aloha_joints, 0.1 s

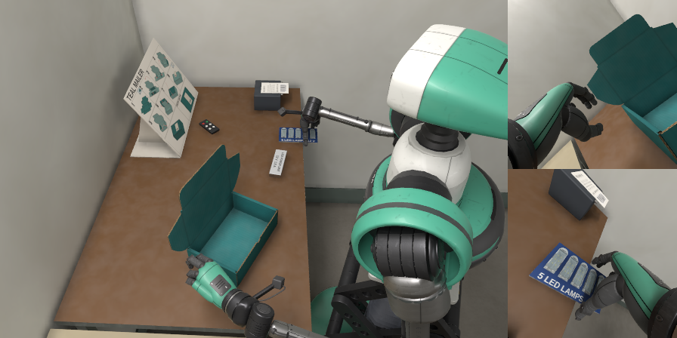R joints 0 36 5 97 1 -86 70, 409 -506 13, -5 -1 -100, 32 -95 -1, 96, tips 15 -10 123, 24 104 125, 6 105 126, -10 40 66, -21 39 60. L joints -22 12 16 123 76 -32 -57, 450 250 139, 67 -25 -69, -66 23 -72, 39, tips 15 -20 124, 24 -74 125, 7 -74 126, -10 -40 66, -21 -39 60. Torso joints 317. Base. Camera 107 677 1028, 29 -65 -71, -92 -39 -2
[-0.384, 0.205, 0.281, 2.138, 1.326, -0.553, -0.996, 0.41, 0.015, -0.020, 0.124, 0.024, -0.074, 0.125, 0.007, -0.074, 0.126, -0.010, -0.040, 0.066, -0.021, -0.039, 0.060, -0.002, 0.624, 0.086, 1.696, 0.011, -1.496, 1.230, 1.00, 0.015, -0.010, 0.123, 0.024, 0.104, 0.125, 0.006, 0.105, 0.126, -0.010, 0.040, 0.066, -0.021, 0.039, 0.060, 0.317, 0.000, 0.000, 0.000]

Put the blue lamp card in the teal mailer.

[-0.384, 0.205, 0.281, 2.138, 1.326, -0.553, -0.997, 0.41, 0.015, -0.020, 0.124, 0.024, -0.074, 0.125, 0.007, -0.074, 0.125, -0.010, -0.040, 0.066, -0.021, -0.039, 0.060, -0.005, 0.616, 0.080, 1.679, 0.002, -1.476, 1.238, 1.00, 0.015, -0.010, 0.123, 0.023, 0.104, 0.125, 0.006, 0.105, 0.125, -0.010, 0.040, 0.067, -0.020, 0.039, 0.060, 0.317, 0.000, 0.000, 0.000]
